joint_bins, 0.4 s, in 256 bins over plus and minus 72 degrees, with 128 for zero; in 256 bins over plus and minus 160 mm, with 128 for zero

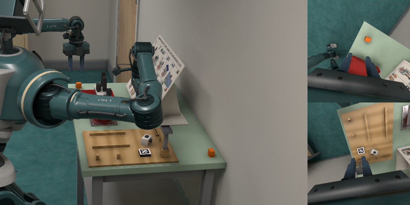R joints 101 64 -81 118 -76 104 -94, 377 -269 193, 0 1 -100, 50 86 1, 18. L joints 97 52 -96 78 -85 91 -79, 533 343 110, -1 -1 -100, 97 -26 -1, 40. Torso joints 321. Base. Camera -681 -1425 930, 64 65 -41, 74 -67 7

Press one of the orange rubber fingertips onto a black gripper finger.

129 138 126 130 126 127 120 42 119 119 124 103 128 117 110 93 130 128 128 128
